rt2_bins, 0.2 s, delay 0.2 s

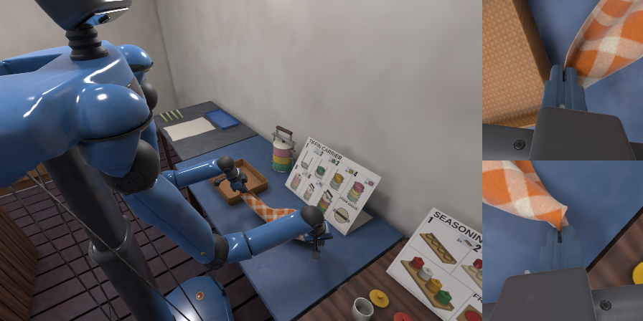R 607 -166 945, 37 19 -91, 89 -35 29, 3. L 419 214 944, 37 19 -91, -26 -92 -30, 2. Base. Camera 197 -673 1749, 20 80 -57, 96 -28 -6

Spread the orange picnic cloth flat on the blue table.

0 104 116 107 128 126 128 239 105 116 108 128 126 129 254 128 128 128
